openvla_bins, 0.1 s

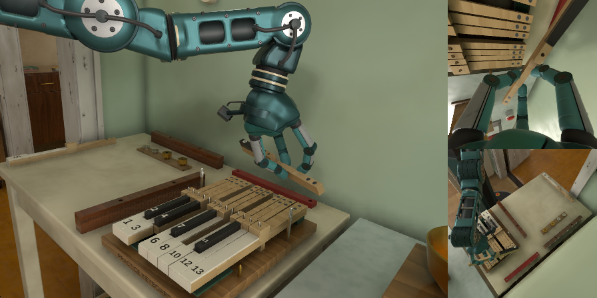R 115 33 617, 34 81 47, 82 -50 27, 23, tips 0 -11 154, 21 12 152, -21 12 153. Base. Camera 358, 6 -94 -33

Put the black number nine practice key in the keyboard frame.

126 127 127 125 104 121 15 128 128 128 128 128 128 128 128 128 128 128 128
